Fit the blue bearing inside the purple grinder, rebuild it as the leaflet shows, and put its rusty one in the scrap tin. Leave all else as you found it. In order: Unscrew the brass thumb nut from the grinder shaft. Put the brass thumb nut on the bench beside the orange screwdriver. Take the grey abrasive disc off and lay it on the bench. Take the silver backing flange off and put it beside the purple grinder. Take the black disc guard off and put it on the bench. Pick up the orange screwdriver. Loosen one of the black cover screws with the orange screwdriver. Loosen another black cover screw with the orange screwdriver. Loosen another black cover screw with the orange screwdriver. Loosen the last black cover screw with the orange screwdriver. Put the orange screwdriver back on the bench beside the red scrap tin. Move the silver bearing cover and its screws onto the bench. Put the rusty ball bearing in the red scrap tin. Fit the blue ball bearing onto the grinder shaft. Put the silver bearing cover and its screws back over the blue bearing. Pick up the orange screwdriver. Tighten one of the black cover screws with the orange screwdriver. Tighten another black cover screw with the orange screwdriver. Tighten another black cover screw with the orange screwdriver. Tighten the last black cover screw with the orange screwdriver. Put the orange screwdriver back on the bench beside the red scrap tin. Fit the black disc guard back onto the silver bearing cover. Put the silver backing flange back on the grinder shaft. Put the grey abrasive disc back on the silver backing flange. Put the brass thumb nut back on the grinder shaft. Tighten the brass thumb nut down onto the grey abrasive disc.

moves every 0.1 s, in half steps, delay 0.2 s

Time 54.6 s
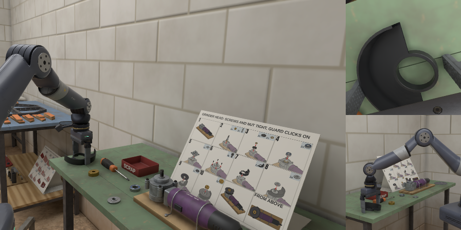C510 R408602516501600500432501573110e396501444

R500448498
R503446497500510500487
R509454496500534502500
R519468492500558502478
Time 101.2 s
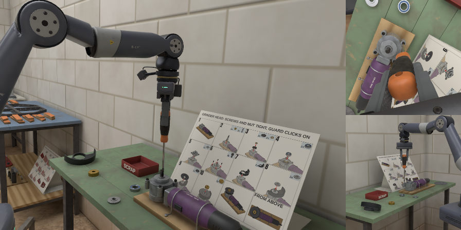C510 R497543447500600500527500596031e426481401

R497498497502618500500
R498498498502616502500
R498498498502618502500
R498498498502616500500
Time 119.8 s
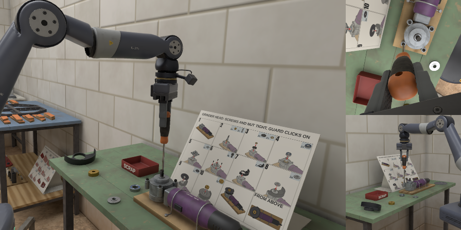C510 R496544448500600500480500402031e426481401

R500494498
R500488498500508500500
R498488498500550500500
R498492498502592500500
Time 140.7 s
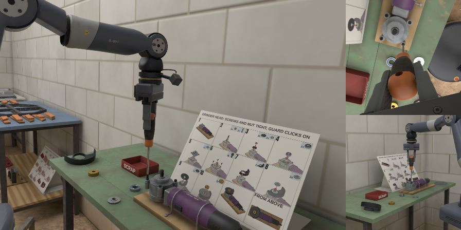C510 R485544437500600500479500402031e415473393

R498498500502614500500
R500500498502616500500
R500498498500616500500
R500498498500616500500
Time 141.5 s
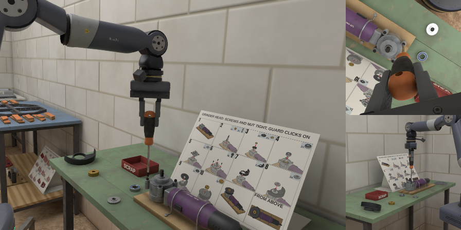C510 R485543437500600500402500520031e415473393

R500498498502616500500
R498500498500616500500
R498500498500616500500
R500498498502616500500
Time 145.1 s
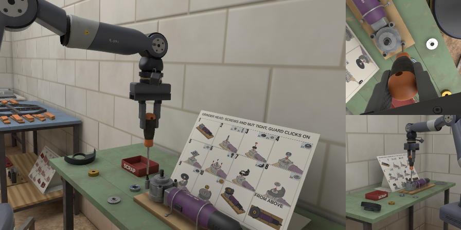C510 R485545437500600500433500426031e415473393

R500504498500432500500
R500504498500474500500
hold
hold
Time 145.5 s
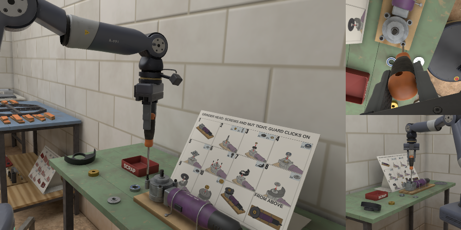C510 R485545437500600500480500402031e415473393

R500494498
R500488498500508500500
R498488498500548500500
R498494498500592500500
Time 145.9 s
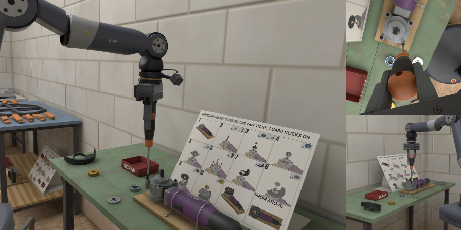C510 R485544437500600500480500402031e415473393

R500496498502612500500
R500498500502616500500
R500498498500616500500
R500498498500618500500
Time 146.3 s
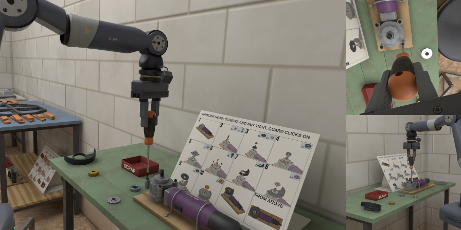C510 R485543437500600500423500436031e415473393

R498498498502616500500
R498500498502616500500
R500498500502616500500
R500498500502616502500
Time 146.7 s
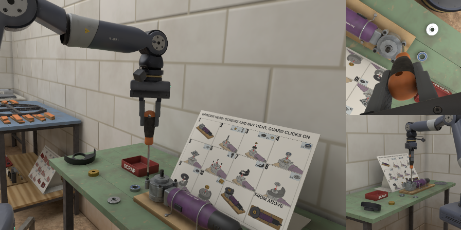C510 R485543437500600500402500520031e415473393

R500498498502618502500
R500500498500616500500
R500498498500616500500
R500498498502616500500
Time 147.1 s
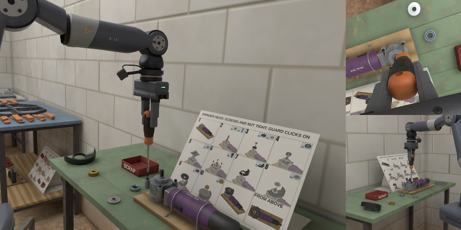C510 R485543437500600500453500588031e415473393

R499498496502618500500
R499498496502616500500
R500498498502616500500
R500498498502616500500
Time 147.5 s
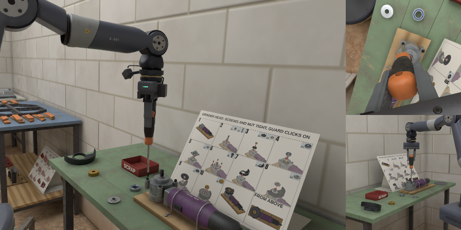C510 R485543437500600500548500588031e415473393

R498498498502618500500
R498498498502618500500
R500498498502616500500
R500500498500608502500
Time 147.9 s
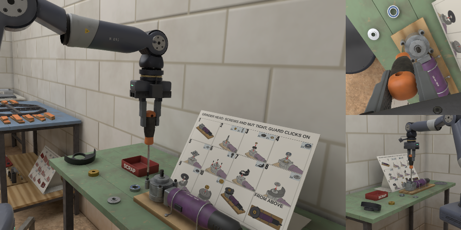C510 R485543437500600500598499519031e415473393

R500508498500566502500
R500514498500516500500
R500510498500456498500
R500504498500408498500
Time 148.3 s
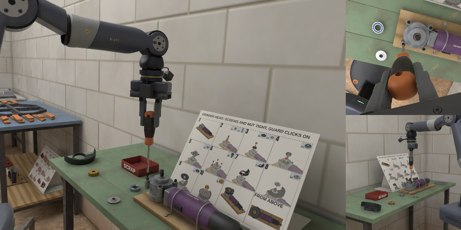C510 R485544437500600500595500468031e415473393

R500504498500386500500
R500504498500382500500
R500504498498382498500
R500504498498380498500
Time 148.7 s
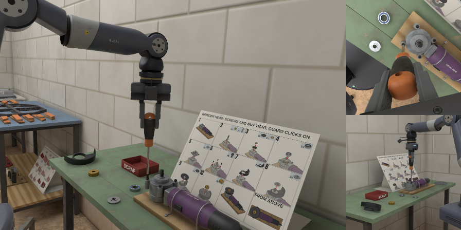C510 R485545437500600500594500534031e415473393

R500504498498380500500
R500504498498382500500
R500504498500380498500
R500504498500382498500
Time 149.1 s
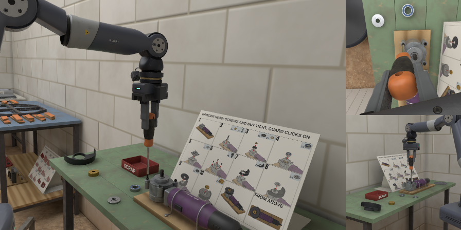C510 R485545437500600500534500594031e415473393

R500504498498382500500
R500504498498382498500
R500504498500380498500
R500504498498382498500
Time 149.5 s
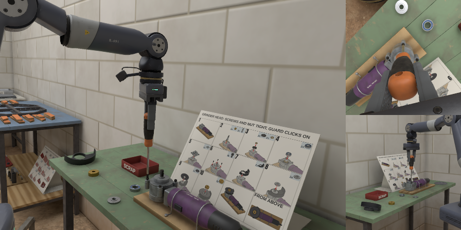C510 R485545437500600500449500586031e415473393

R500504498498380498500
R500504498498382500500
R500504498500382500500
R500504498500382498500
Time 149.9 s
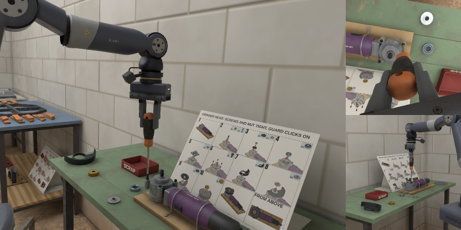C510 R485545437500600500401500514031e415473393

R500504498500382498500
R500504498498380500500
R500504498500382500500
R500504498500388498500
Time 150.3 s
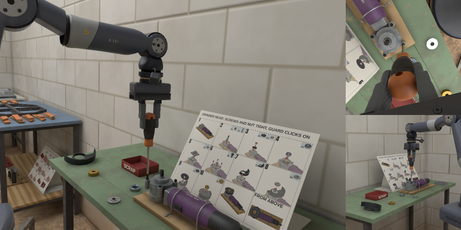C510 R485544437500600500433500426031e415473393

R500504498500428500500
R500504498500472500500
hold
hold
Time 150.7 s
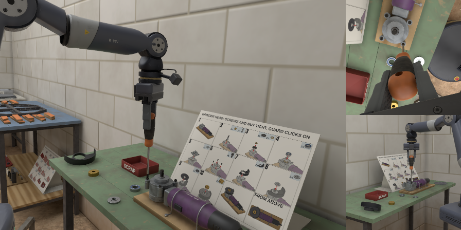C510 R485544437500600500479500402031e415473393

R500496498
R500488498500508500500
R500486498500548500500
R498492498500592500500
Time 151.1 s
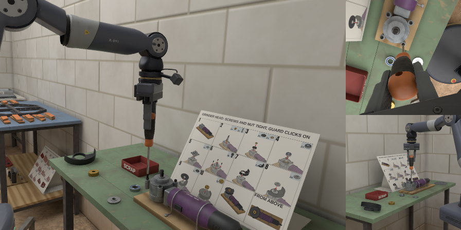C510 R485544437500600500478500402031e415473393

R498498498502614500500
R498500498502616500500
R500498498500618500500
R500498500500616500500
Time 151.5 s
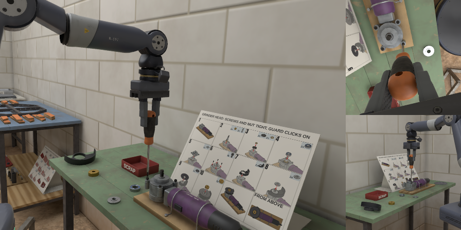C510 R485543437500600500416500446031e414473392

R500498500502618500500
R500498498502618500500
R500498498502618502500
R500500498502618502500
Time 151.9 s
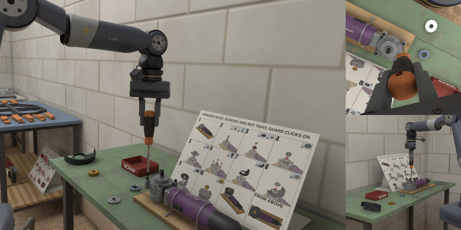C510 R485543437500600500409500540031e415473393

R500500498502616500500
R498498498500618500500
R498496498500618500500
R500498498502616500500
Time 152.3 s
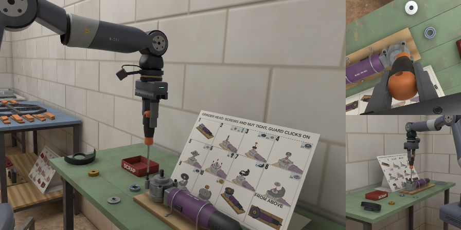C510 R485543437500600500463500593031e415473393

R500498498502618500500
R500498498502618500500
R500500498502616500500
R499500496502618500500
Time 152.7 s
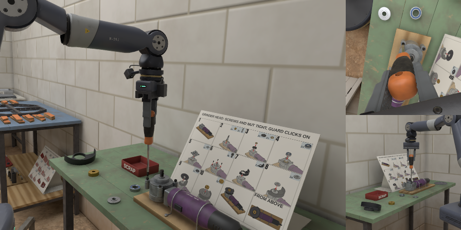C510 R485543437500600500557500582031e415473393

R499498496502618500500
R500496498502616500500
R500498498502616500500
R500500498500610500500
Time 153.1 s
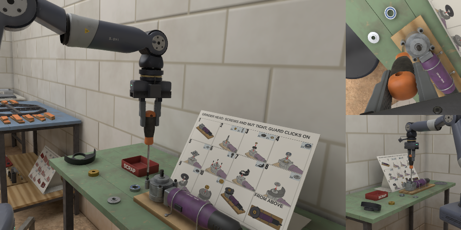C510 R485543437500600500598500519031e415473393

R498508498500568500500
R498514498500516500500
R500510498500456500500
R502506498500410500500
